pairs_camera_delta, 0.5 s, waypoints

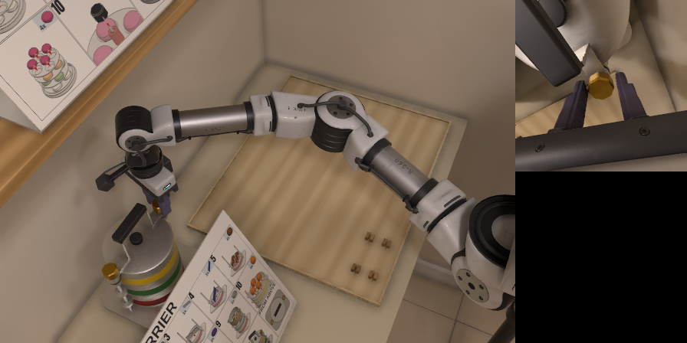R -205 66 1130, 5 63 78, -72 -52 46, 35. Base. Camera 1954, -5 -63 -78

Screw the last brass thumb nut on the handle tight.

position x=+0 y=+0 z=+0 rotation rx=+0.1 ry=+2.0 rz=+2.4 grip=-35
